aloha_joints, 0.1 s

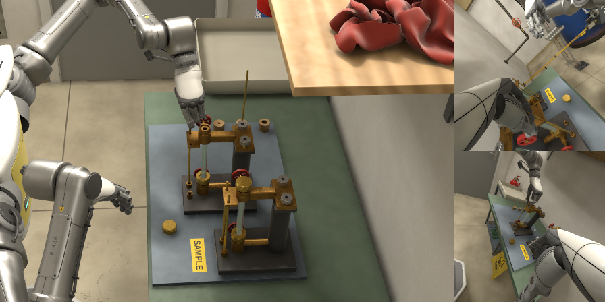R joints 43 89 15 131 -63 93 -153, 313 -260 298, 0 0 -100, 79 61 0, 104, tips 9 -10 133, 25 112 135, 7 113 135, -11 113 131. L joints 106 70 -76 119 121 -49 -19, 551 70 265, 17 -7 -98, -4 100 -8, 0, tips 18 -42 122, 19 -59 123, 7 -47 71, -11 -41 67. Torso joints 627. Base. Camera 385 -1308 1472, 14 72 -68, 99 -14 5
[1.849, 1.215, -1.321, 2.077, 2.118, -0.864, -0.340, 0.00, 0.018, -0.042, 0.122, 0.019, -0.059, 0.123, 0.007, -0.047, 0.071, -0.011, -0.041, 0.067, 0.758, 1.555, 0.255, 2.293, -1.101, 1.622, -2.669, 1.00, 0.009, -0.010, 0.133, 0.025, 0.112, 0.135, 0.007, 0.113, 0.135, -0.011, 0.113, 0.131, 0.627, 0.000, 0.000, 0.000]

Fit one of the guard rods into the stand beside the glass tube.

[1.861, 1.216, -1.347, 2.082, 2.120, -0.845, -0.347, 0.00, 0.018, -0.048, 0.120, 0.020, -0.055, 0.121, 0.007, -0.047, 0.071, -0.011, -0.041, 0.067, 0.756, 1.554, 0.257, 2.294, -1.102, 1.622, -2.669, 1.00, 0.009, -0.010, 0.133, 0.025, 0.112, 0.135, 0.007, 0.113, 0.135, -0.011, 0.113, 0.131, 0.628, 0.000, 0.000, 0.000]
